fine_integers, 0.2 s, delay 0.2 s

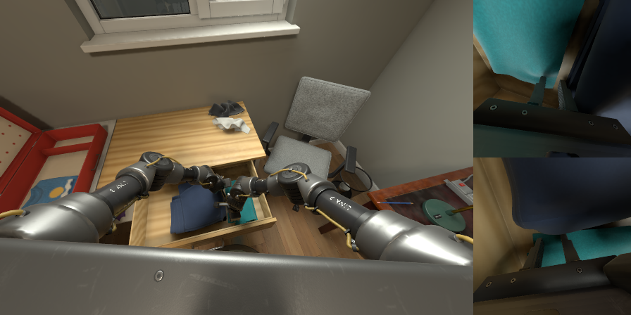R 365 49 18, -6 16 -98, 96 28 -1, 34. L 537 96 22, 41 -12 -91, -19 96 -21, 25. Base. Head 3 54. Camera 122 4 892, 58 3 -81, 5 -100 0
36472,4884,1839,-17927,-23979,-1462,3398,53727,9561,2248,-3215,27111,-2342,2487,0,0,0,517,9484

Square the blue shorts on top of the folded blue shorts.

36428,4909,1383,-17925,-23982,-1476,3430,53711,9566,1672,-3217,27124,-2350,2495,-2,0,-2,491,9496
